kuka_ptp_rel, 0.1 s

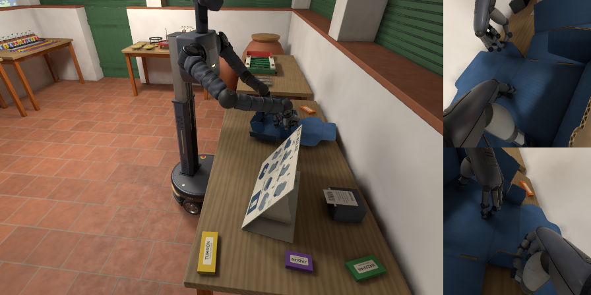R joints 64 30 -79 65 97 -49 -50, 624 -115 62, 5 -1 -100, 32 95 1, 0, tips 16 39 106, 19 54 108, 7 45 63, -10 43 56, -22 42 51. L joints 31 26 -58 100 23 -61 27, 501 29 15, 2 -1 -100, -84 55 -2, 94, tips 13 8 124, 21 -103 125, 3 -99 125, -12 -104 122, -28 -103 103. Torso joints 748. Base. Camera 665 -1380 780, -28 77 -57, 94 34 0

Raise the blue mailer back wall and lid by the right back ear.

R: PTP_REL {A1 -0.21, A2 2.02, A3 -0.74, A4 4.55, A5 -2.53, A6 1.55, A7 1.72}
R: SET_thumb({thumb_x 0.7, thumb_y 1.0, thumb_z -0.2})
L: GRIP(95.5)
